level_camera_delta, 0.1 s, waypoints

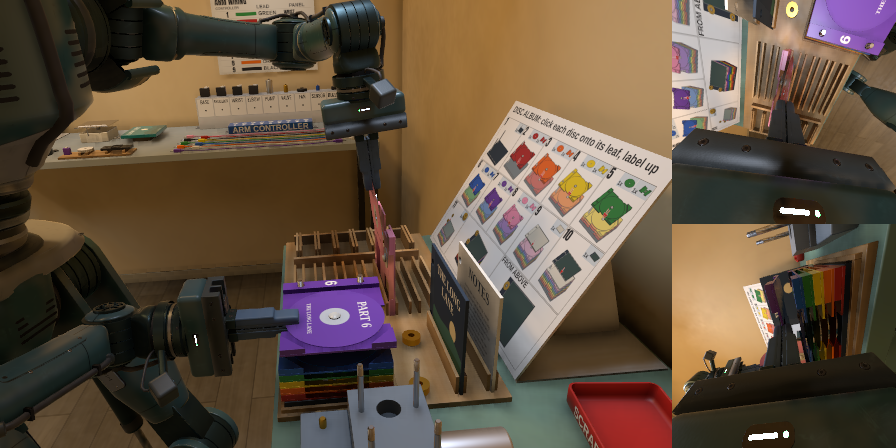R -71 334 502, 100 0 7, 0 100 0, 0. L 41 222 685, 11 99 1, -99 11 -7, 0. Base. Camera 421, -2 39 92, 100 5 0

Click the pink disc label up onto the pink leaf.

R500510500500500502501 L503531500500500501500 B500500500
